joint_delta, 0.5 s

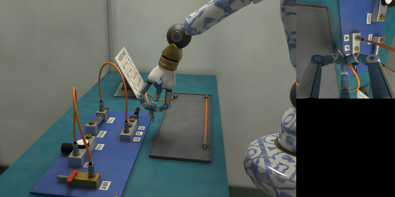R joints -5 12 -8 114 9 35 24, 534 -2 98, 33 4 -94, 80 -55 26, 3, tips 0 -9 130, 10 3 133, -8 1 134. Torso joints 434. Base. Camera 385 995 497, 15 -93 -34, -99 -15 0

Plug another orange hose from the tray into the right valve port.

R493470497568409329417497t500501500i490497494m511497493 B500500500
